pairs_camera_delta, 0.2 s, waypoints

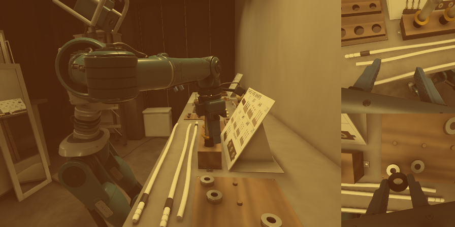R 134 73 604, 15 96 23, 12 22 -97, 32. L 48 -145 1161, 46 88 -7, -53 22 -82, 60. Base. Camera 388, -7 -97 -23

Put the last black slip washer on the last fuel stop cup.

R: position x=-9 y=-38 z=+36 rotation rx=+0.1 ry=+0.3 rz=-0.8 grip=-32 | L: position x=+0 y=+0 z=+0 rotation rx=+0.0 ry=-0.1 rz=+0.1 | base forward=+0 left=+0 turn_left=+0.0
